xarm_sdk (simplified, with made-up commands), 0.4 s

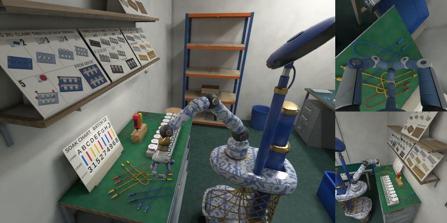R 479 460 112, 5 48 -87, 90 36 25, 9, tips 0 -15 130, 10 6 129, -10 6 129. Base. Camera 210 1099 837, 28 -86 -43, -95 -31 0
arm.set_servo_cartesian([478.9, 459.9, 111.6, 163.7, -24.6, 118.9])
arm.set_gripper_position(57)
arm.move_thumb(0.0, -15.4, 130.3)
arm.move_index(9.8, 5.5, 129.2)
arm.move_middle(-10.1, 5.8, 129.2)
base.move(0.0, 0.0, 0.0)

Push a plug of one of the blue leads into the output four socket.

arm.set_servo_cartesian([497.1, 522.3, 79.9, 163.3, -26.6, 116.5])
arm.set_gripper_position(118)
arm.move_thumb(0.0, -18.1, 132.9)
arm.move_index(15.4, 8.8, 132.8)
arm.move_middle(-15.5, 9.3, 132.7)
